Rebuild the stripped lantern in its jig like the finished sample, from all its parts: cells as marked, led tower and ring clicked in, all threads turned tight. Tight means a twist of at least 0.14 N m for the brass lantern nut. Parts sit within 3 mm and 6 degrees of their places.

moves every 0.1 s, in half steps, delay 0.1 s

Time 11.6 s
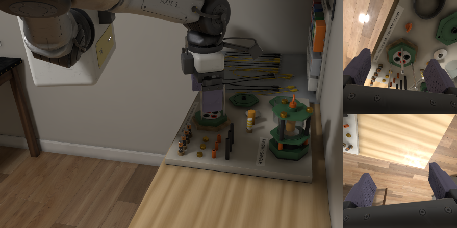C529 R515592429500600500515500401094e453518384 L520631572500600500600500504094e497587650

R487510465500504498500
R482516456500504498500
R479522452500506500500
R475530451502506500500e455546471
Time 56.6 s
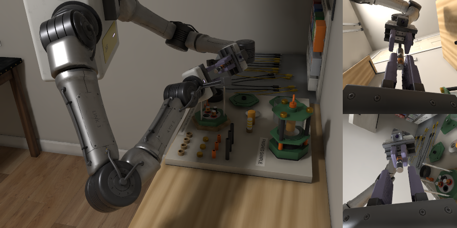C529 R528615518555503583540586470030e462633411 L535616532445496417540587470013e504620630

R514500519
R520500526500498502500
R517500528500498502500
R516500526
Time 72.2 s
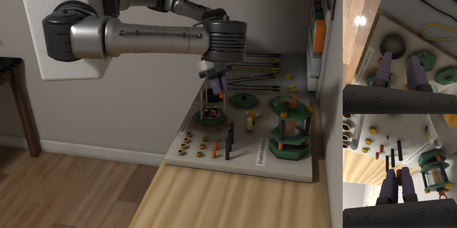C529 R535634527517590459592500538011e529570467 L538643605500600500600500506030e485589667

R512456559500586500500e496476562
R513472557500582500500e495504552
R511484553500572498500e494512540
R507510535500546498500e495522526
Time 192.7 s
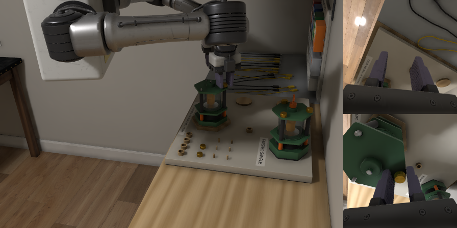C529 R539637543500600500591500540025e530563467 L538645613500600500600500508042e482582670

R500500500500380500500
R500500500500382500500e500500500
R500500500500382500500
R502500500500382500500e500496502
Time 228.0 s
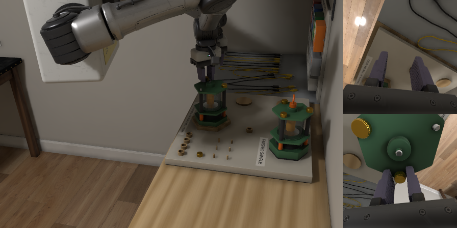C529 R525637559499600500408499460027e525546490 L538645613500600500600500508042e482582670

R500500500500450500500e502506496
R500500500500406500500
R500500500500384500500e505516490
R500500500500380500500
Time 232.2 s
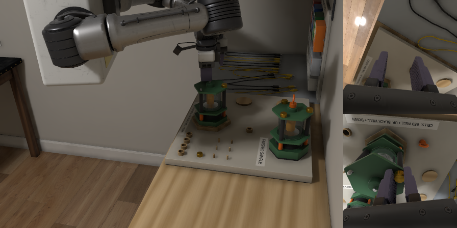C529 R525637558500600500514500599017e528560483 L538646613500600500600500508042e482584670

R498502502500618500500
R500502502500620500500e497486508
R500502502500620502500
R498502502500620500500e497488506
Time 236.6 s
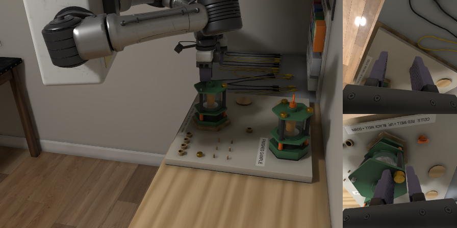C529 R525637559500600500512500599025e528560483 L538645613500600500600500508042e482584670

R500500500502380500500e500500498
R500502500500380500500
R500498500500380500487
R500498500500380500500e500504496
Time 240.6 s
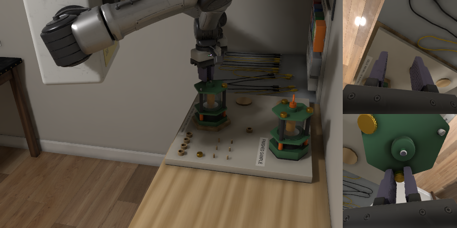C529 R525637559499600500410499456017e524545491 L538645613500600500600500508042e482583670

hold
R500500500500492500500
R502500500500454500500
R500500500500412500500
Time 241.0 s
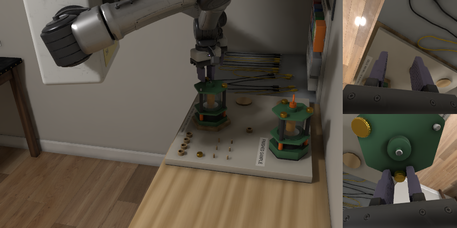C529 R525637559500600500410500456025e524544492 L538645613500600500600500508042e482583670

R500500500500392500500e507518487
R500500500500388500500
R500500500500388500500
R500500498500388500500e507522487
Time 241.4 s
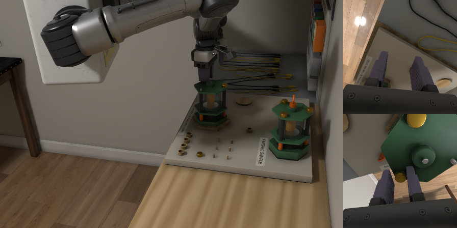C529 R525637559500600500467500406025e526548489 L538645613500600500600500508042e482583670

R500500500500388500500
R500500500500388500500e505516490
R500500500500390500500e502510496
R500500500500388500500
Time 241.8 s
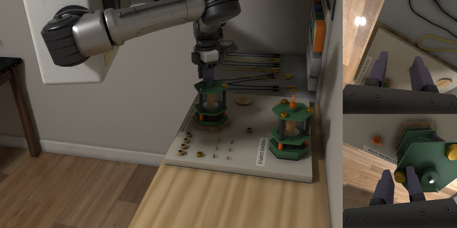C529 R525637559500600500547500412025e527553486 L538645613500600500600500508042e482583670

R500500500500388500500
R500500500500388500500e503512494
R500500500500388500500
R500500502500388500500
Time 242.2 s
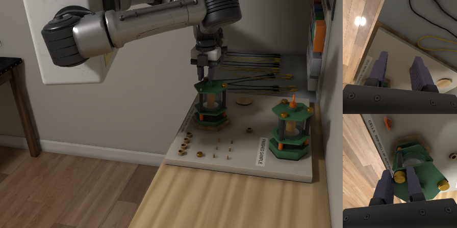C529 R525637559500600500596500474025e528556485 L538645613500600500600500508042e482583670

R500500500500388500500e502512496
R500500500500388500500
R500500500500388500500e500504496
R500500500500390500500
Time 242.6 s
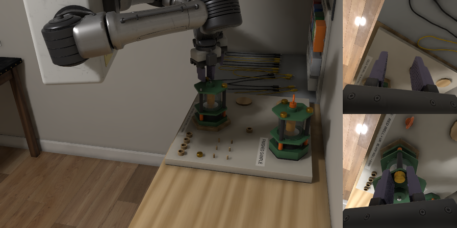C529 R525637559500600500585500553025e528558484 L538645613500600500600500508042e482583670

R500500500500390500500
R500498500500388500500e502508496
R500500500500388500500
R500500500500388500483e500502498
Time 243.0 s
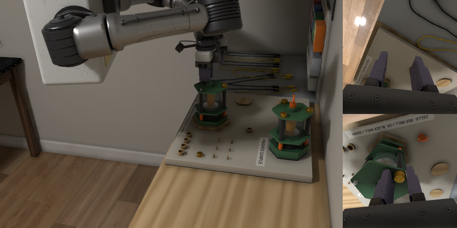C529 R525637559500600500520500598025e528560483 L538645613500600500600500508042e482583670

R500502500500388500500
R500500500500394500500
R500498500500434500500e500500498
R500500500500476500500
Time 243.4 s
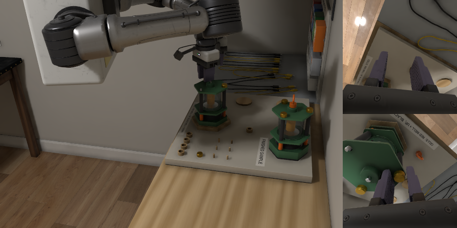C529 R525637559500600500446500584023e529562483 L538645613500600500600500508042e482583670

hold
hold
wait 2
R498500500500536500500
R498500500500574500500
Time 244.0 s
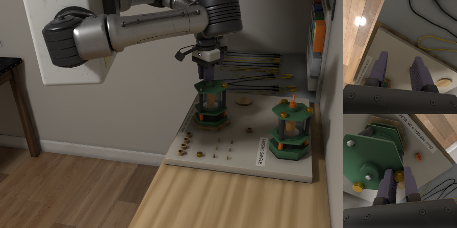C529 R525637559500600500443500582017e529561483 L538645613500600500600500508042e482583670

R498500500500590500500e500494502
R498500502500592500500
R500500502500592500500e500494504
R500500502500592502500e498490504
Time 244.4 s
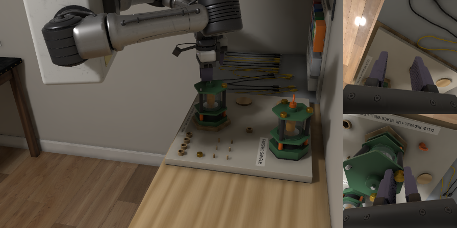C529 R525637559500600500499500600017e528560483 L538645613500600500600500508042e482583670

R500500502500592500500
R498500502500584500500
R498500500500554500500
R500500500
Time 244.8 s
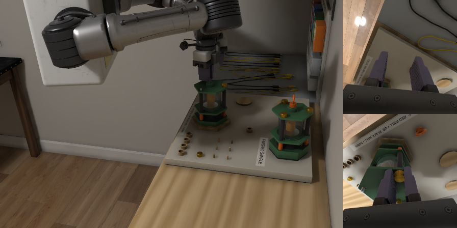C529 R525637559500600500560500580017e528559484 L538645613500600500600500508042e482584670

hold
R500500502500500500500
hold
R500500502500506500500
R500500500500540500500
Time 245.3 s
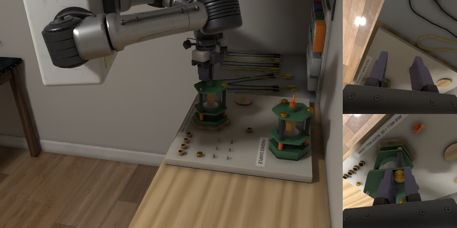C529 R525637559500600500567500574017e528559484 L538645613500600500600500508042e482584670

R500500500500578500500e500492504
R500500502500596500500
R500500502500598500500e497486506
R500500502500600500500
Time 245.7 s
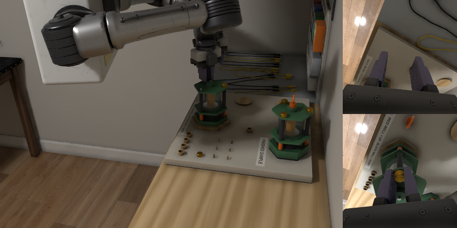C529 R525637558500600500593500536017e528558484 L538645613500600500600500508042e482583670

R500500502500600500500
R500500502500600500500e498488504
R500500500500600500500
R500500500500600500500
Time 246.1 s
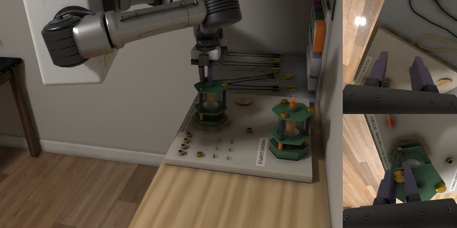C529 R525637559500600500594500465017e528556485 L538645613500600500600500508042e482583670

R500500502500600500500e497486506
R500500502500600500500
R500500502500596500500
R500500500500574500500e498490504
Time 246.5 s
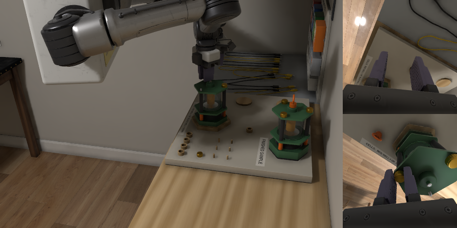C529 R525637559500600500546500411017e527553486 L538645613500600500600500508042e482583670

R500500500500548500500
R500500502500536500500
R500500500500498500500
hold
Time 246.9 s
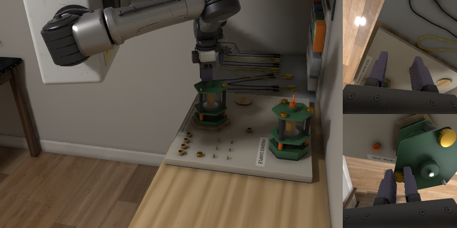C529 R525637559500600500507500400017e527552487 L538645613500600500600500508042e482583670

hold
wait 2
R500500500500500500510
R500500500500500500508
hold
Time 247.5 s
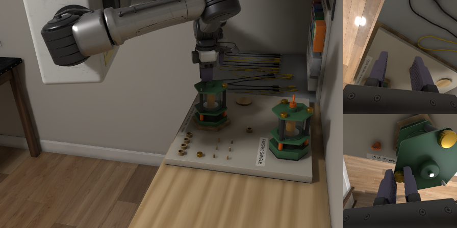C529 R525637558500600500513500401017e527552487 L538645613500600500600500508042e482583670

hold
hold
R500484500
R500462500500498500511
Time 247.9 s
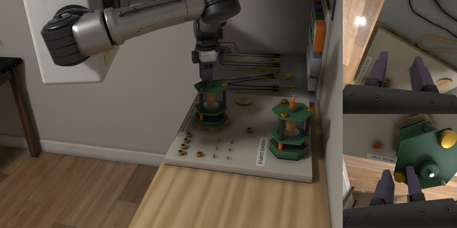C529 R525637558499600500513500401025e527552487 L538645613500600500600500508042e482583670

R498448484500484500500
R494446463500462500500e498462456
R490462439500440500500e500470438
R487488422500424500500e501486426
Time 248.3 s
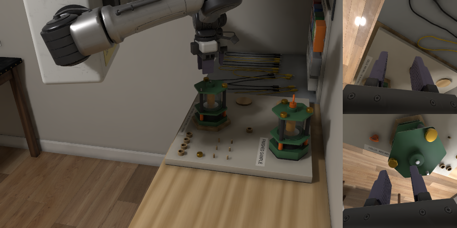C529 R524626553500600500531500405036e526546481 L538645613500600500600500508042e482583670

R486512414500416500500e504506420
R486526412500412500500e502512422
R486534412500412502500e499516424
R486538412498412502500e495514427
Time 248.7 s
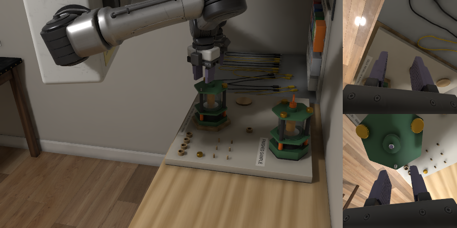C529 R521629535500600500581500441036e527545465 L538645613500600500600500508042e482583670

R486542412500412500500
R486548412500414500500
R484554412500414500500
R486560416500414500500e488524441
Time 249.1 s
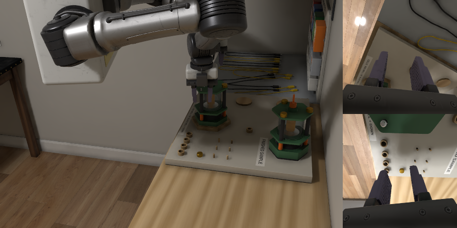C529 R518639516500600500600500501036e525550449 L538645613500600500600500508042e482583670

R486566418498418500500e486542436
R487570424498422500500e480576420
R490578437500436500500e474602419
R491584451500452500500e474598441
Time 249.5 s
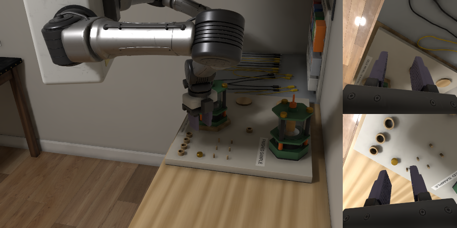C529 R515653500500600500583500556036e522560434 L538645613500600500600500508042e482583670

R495576469500470500500e477584464
R499558488e486562483
R500534498
hold
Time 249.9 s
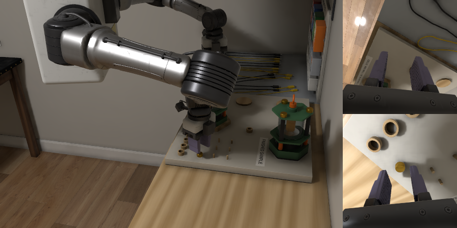C529 R514668494499600500571500570036e517578425 L538646613500600500600500508042e482583670

R502500502500500498500
hold
R500500500
Le502488498
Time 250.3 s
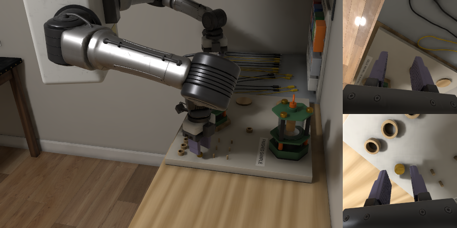C529 R515668495500600500571500570036e517580425 L538645613500600500600500508042e482583670

R500508500
R500520500
R498528500
R498524500
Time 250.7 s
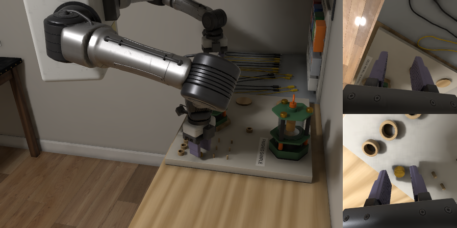C529 R515671494500600500571500570036e517580426 L538646613500600500600500508042e482581670

R502516500
R502506500
hold
R500500500500500500476
hold
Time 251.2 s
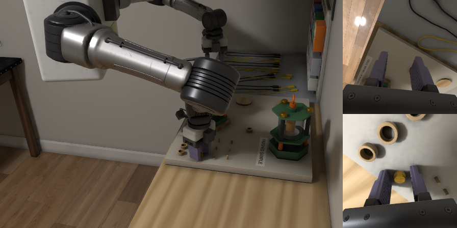C529 R515674494500600500571500570036e517583426 L538645613500600500600500508042e482581670

hold
hold
hold
hold
hold
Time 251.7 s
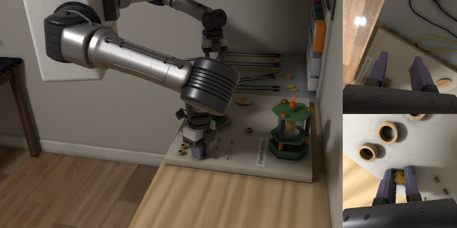C529 R515674495500600500571500570018e517583426 L538645613500600500600500508042e482581670

hold
R500478502500496500494
R501456508500490500500
R504434524500466500500
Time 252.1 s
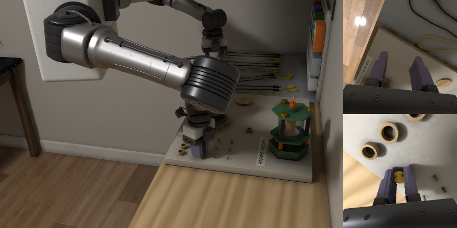C529 R514671495500600500570500572017e517582426 L538645613500600500600500508042e482581670

R504422543500442502500
R507420555500426500500
R508424561500418500500
R506428561500416500500e524426567
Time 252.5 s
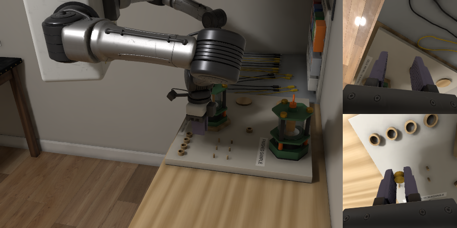C529 R516655504500600500533500594017e522569432 L538645613500600500600500508042e482581670

R506432561500414500500e518432564
R506438561500414500500
R506442561500414500500
R508444561500416500500
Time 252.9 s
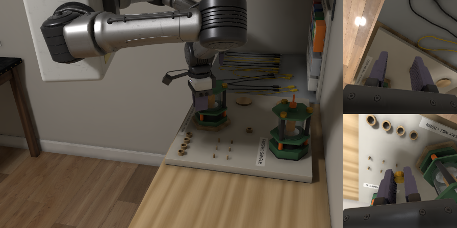C529 R517641517500600500471500596017e526555445 L538646613500600500600500508042e482581670

R508448561500416500500
R506454563500416500500
R506460561500416500500e503478551
R507476555500422500500e503490549
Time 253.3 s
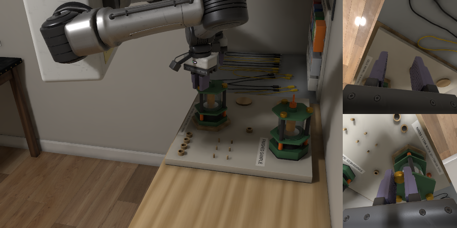C529 R518630530500600500421500561017e527548456 L538645613500600500600500508042e482581670

R506492547500432500500e504502541
R503516530500458500500e505514529
R501530512500482500500
R500524502
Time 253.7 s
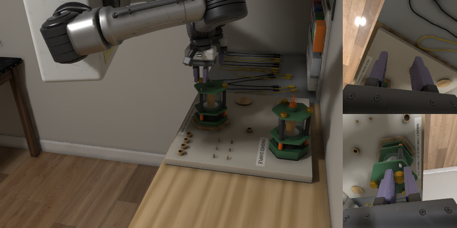C529 R520631539500600500403500525017e528548465 L538645613500600500600500508042e482581670

hold
R500500500500500500500
hold
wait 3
R502512500
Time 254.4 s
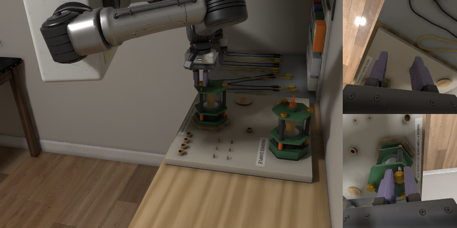C529 R519633539500600500403500524017e528550466 L538645613500600500600500508042e482581670

R502522500
R500524500
R500518500502500500500
R500510500
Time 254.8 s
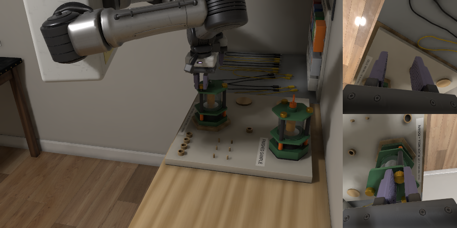C529 R520636539500600500403500524017e529553467 L538645613500600500600500508042e482581670

hold
hold
R502502498500548500500
R502502498500594500500e500500500
